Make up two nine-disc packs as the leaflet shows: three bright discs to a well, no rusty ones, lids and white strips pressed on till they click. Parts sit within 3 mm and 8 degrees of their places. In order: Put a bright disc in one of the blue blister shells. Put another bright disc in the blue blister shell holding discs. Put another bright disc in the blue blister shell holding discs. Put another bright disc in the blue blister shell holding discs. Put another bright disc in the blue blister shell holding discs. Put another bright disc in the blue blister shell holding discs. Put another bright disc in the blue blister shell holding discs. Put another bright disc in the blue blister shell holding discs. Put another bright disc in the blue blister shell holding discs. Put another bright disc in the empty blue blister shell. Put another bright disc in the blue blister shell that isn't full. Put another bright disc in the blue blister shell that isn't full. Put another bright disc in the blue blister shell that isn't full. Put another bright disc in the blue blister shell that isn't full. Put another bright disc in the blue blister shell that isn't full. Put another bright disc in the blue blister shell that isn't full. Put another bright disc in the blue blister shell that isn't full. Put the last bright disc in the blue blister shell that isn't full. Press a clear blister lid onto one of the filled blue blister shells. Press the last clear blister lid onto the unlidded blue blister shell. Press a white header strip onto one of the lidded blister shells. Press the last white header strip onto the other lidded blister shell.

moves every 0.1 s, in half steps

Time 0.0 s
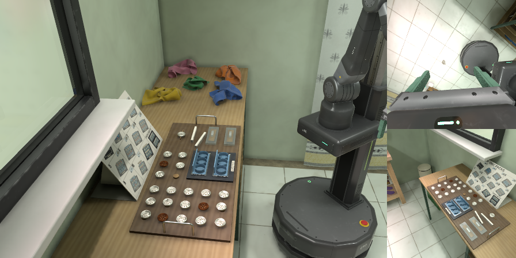C532 R659679489500600500452500588110e660575570

R498498501
B500501498
R499500503 B500504494
B501508487
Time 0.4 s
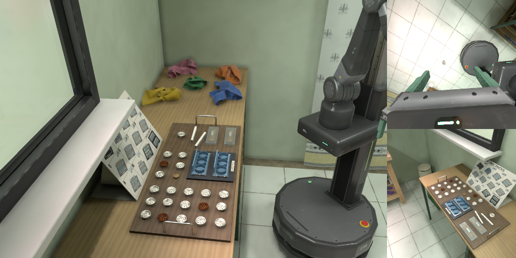C532 R658679488500600500453500588110e660575569

B501512480
B501515473
B501519467
B502522461
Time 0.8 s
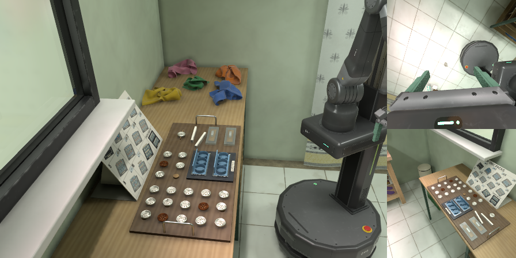C532 R651679483500600500461500592110e660575564

B503526455
B503529450
B503532444
B504535439
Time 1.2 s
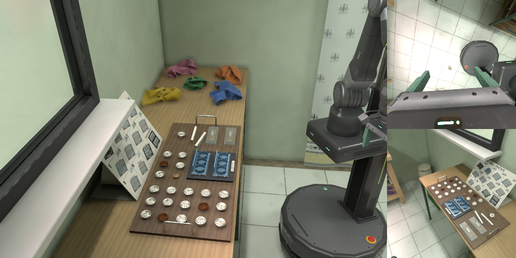C532 R636679475500600500476500597110e658575554

B505538435
B505540431
B505542427
B506544423
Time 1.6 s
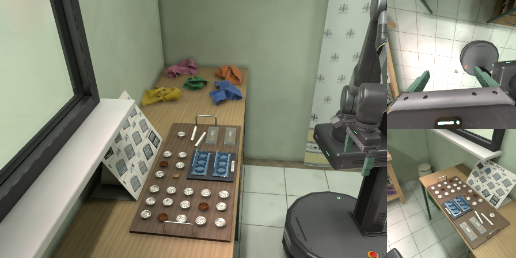C532 R614679468500600500497500600110e652575541

B506546421
B506547419
B506548417
B507548415
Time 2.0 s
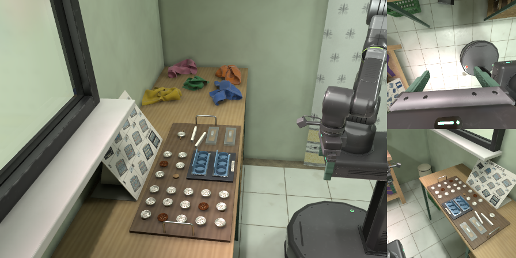C532 R588679465500600500522500598110e643575527

B507549415
B507549415
B506549415
B506548416
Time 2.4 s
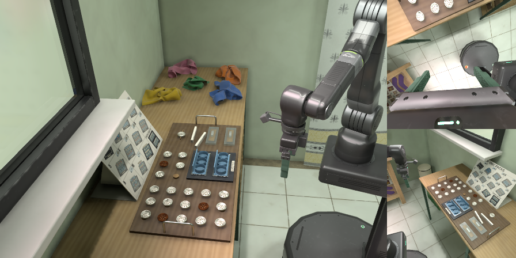C532 R561679470500600500546500589110e630575516

B506547417
B507546419
B506545422
B506543425
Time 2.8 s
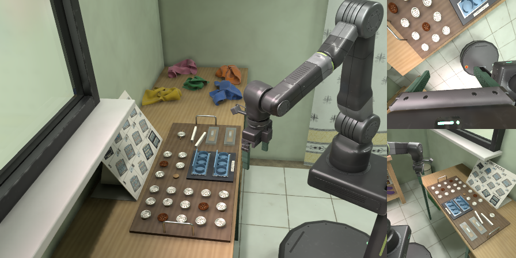C532 R537679481500600500566500575110e615575509

B505541428
B505539432
B504537437
B503534441
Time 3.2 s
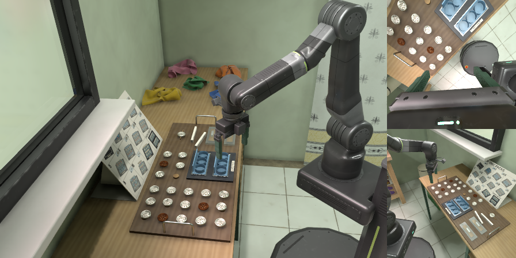C532 R520679493500600500579500561110e601575505

B503531446
B503528452
B503525458
B502521463
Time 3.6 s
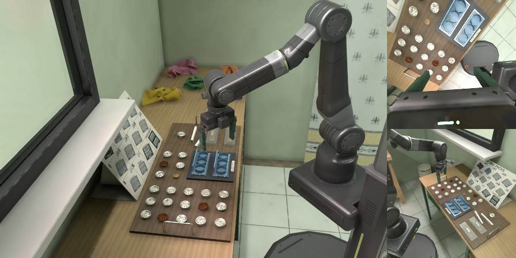C532 R509679504500600500587500549110e591575505

B501517469
B501514476
B501510483
B501506489
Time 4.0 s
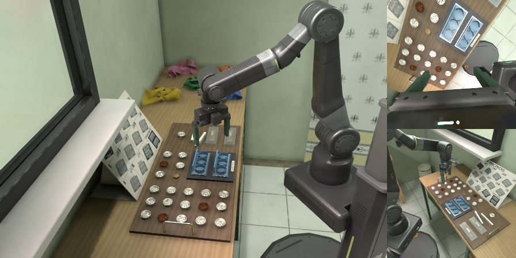C532 R505679510500600500590500543110e586575505

hold
hold
hold
R487518513500488500460
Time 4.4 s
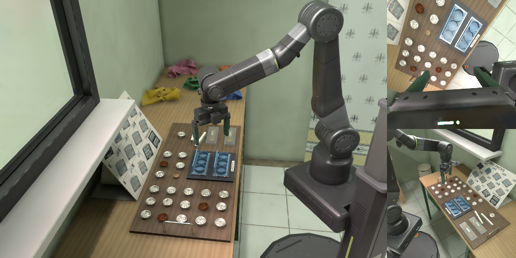C532 R505679511500600500590500544110e586575505

R473540528500476500460
R458562542500466500460
R452572551500458500500
R448578556500452500460
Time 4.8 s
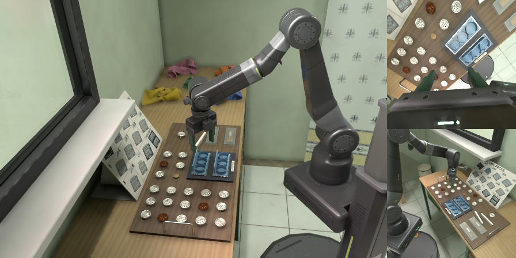C532 R495693520501600500574499567070e572581507

R446578557501448502471
R446580557501446502500
R447580554499446503500
R445578555499450503500
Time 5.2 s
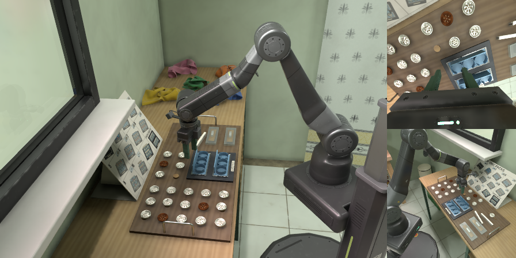C532 R483711532500600500542500591052e554591512

R447576554501456502500
R454566547501462502500
R465554538501470502500
R476536525501484502500
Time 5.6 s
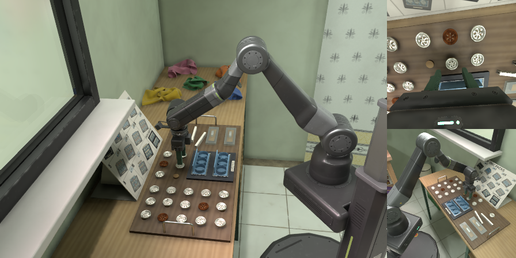C532 R474725542500600500518500598052e540603518

R487520513
R494506506
R501500502500500500500
hold
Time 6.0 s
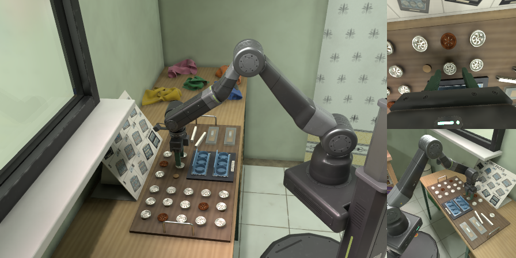C532 R472727543500600500517500598052e537606519

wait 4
R503496501
hold
hold
hold
R504512495
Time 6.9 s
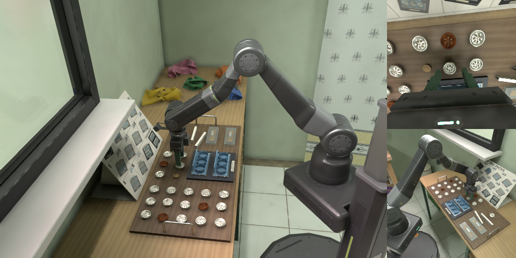C532 R472726543500600500517500598052e538606519

R504526492
R503526493
R501518497
hold
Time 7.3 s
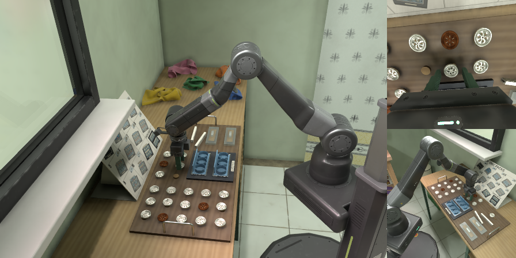C532 R473731542500600500517500598052e535608518

hold
R503498501500500500484
hold
hold
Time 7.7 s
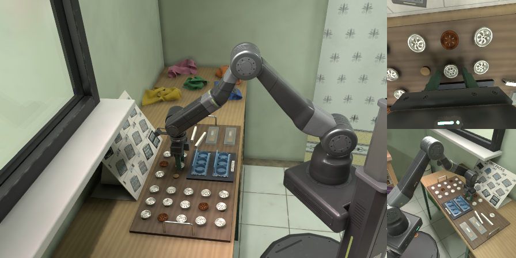C532 R473732542500600500517500598050e535609519

R502498499
hold
hold
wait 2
R512474492
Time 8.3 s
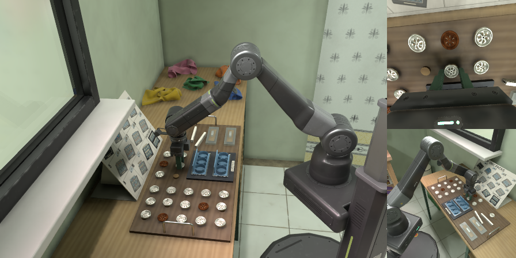C532 R473731542501600500517500598037e535609518

R526450485
R544436476
R557442470
R569462467
